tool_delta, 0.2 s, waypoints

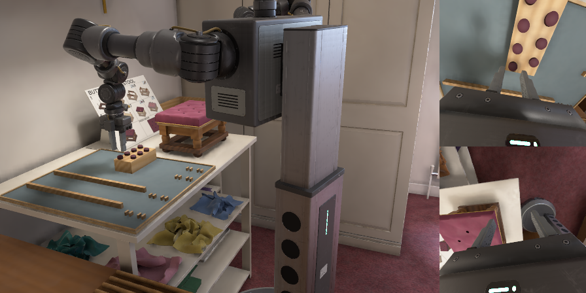R 96 322 1722, 0 100 0, 94 0 -33, 75. L -390 475 1378, 0 100 0, 91 0 -42, 33. Base. Camera 575, -1 33 94, 100 3 0

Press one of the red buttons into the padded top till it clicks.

R500500500 L502500516 B500500499
